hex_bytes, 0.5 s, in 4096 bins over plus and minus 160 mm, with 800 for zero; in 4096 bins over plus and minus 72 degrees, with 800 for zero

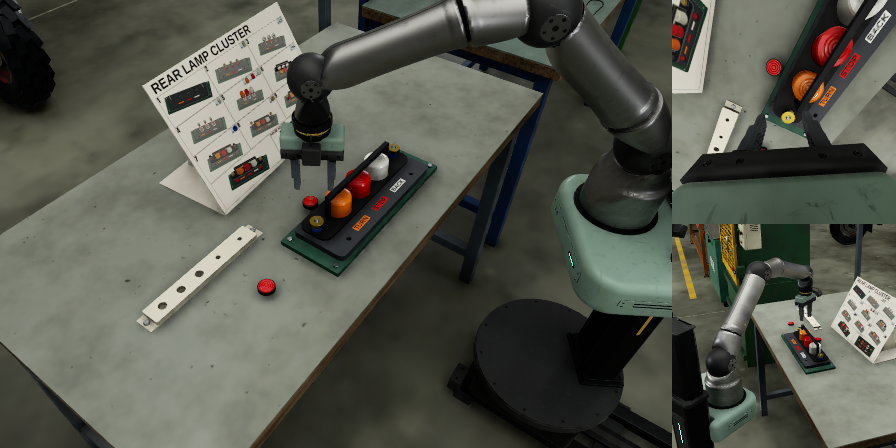R -38 681 755, 0 100 0, 100 0 -5, 52. Base. Camera 810, 0 73 69, 100 -1 0

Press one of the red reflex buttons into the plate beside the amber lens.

A2C79C89B8047FD43C877800800800
